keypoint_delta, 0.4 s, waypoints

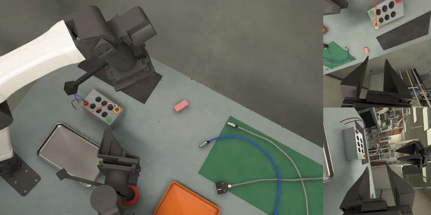R -140 844 234, 12 11 99, 1 -99 11, 47. L -98 763 358, 27 96 13, -33 -4 94, 44. Camera 962, 0 94 35, 100 0 0

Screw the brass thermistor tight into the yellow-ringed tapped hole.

R495486462499504499500495500 L500500500
